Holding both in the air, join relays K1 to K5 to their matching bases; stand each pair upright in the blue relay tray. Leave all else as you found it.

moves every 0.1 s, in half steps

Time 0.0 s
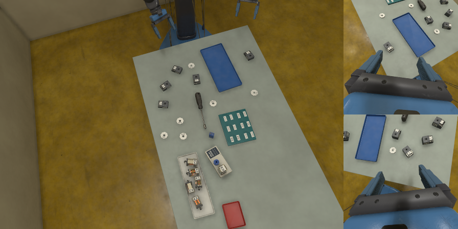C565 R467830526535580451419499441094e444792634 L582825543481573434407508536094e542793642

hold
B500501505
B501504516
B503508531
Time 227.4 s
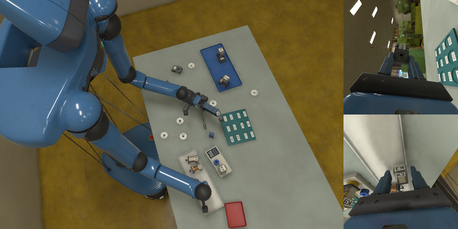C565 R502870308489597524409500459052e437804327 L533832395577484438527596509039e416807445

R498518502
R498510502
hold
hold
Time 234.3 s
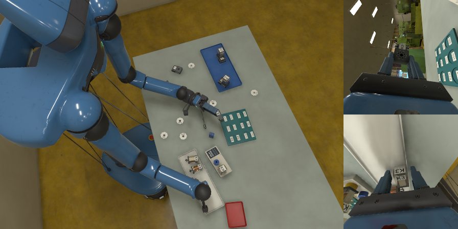C565 R502871308490597524409500459052e436804328 L533832395577484438527596509039e416807445

hold
R500500500500498500500
R500500500500498500460
R500500500500500500460
R498500500500500500460
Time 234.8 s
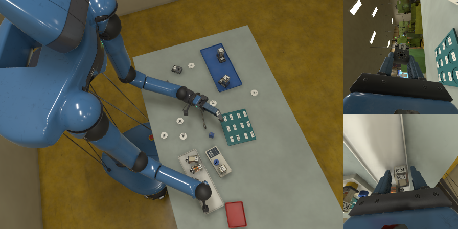C565 R503871308489597524409500458052e437804327 L533832395577484438527596509039e416807445

hold
R500498500
R500498500500500500462
hold
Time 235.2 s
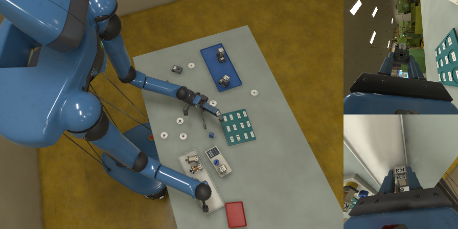C565 R502871308489597524409500458034e437804327 L533832395577484438527596509039e416807445

hold
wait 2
R500490500 L492490502500498496500
R500476502500502500500 L484480503500494492500
R500452504502506500500 L474470503498492488500
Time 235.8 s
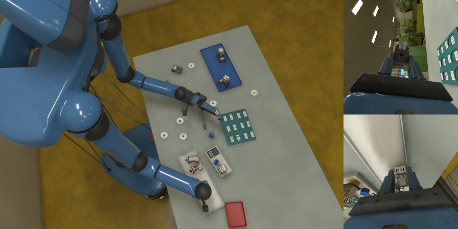C565 R503869308490597524409500458034e436805328 L531831396578482440529595510039e414807446

R498436510504512500500 L466462501497490484500
R501440528506524498500 L470474499498492486500
R502452548508532496500 L482488495498496492500
R502464558510536496500 L494496494
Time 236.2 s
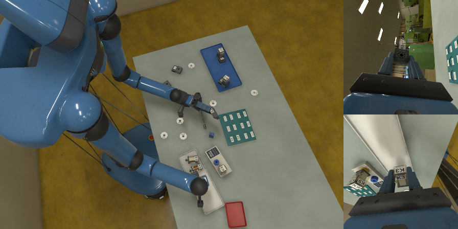C565 R503855316498596529403504478034e432806330 L525825395579474445537592510039e409807448

R502472564510536496500 L498500498
R502476566510536496500
R502478566510536494500
R500480566510536494500
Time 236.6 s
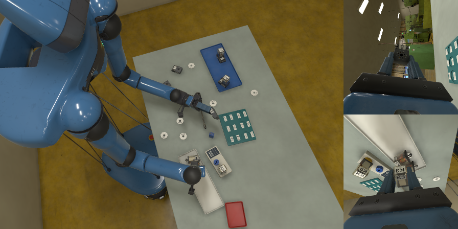C565 R503851329508594534400508503034e423807335 L525825395579474445537592510039e409807448

R500482566510536496500
R502482564510536496500
R502482564510536494500
R502482564510536494500
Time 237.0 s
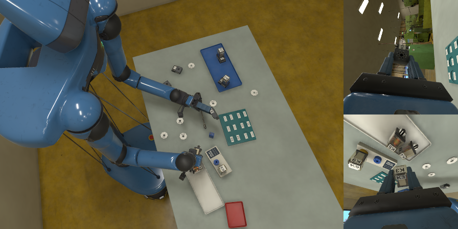C565 R503846345524590536407511534034e413807338 L525825395579474445537592510039e409807448

R502480564512536494500
R502480564512536494500
R502482564510536496500
R500482562510536496500
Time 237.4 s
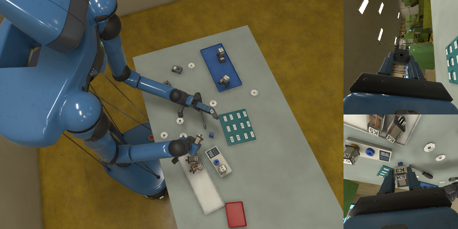C565 R504842359537586534420511560034e404807337 L525825395579474445537592510039e409807448

R500480562510536494500
R504480562510536494500
R504480562510536496500
R504480562510536496500
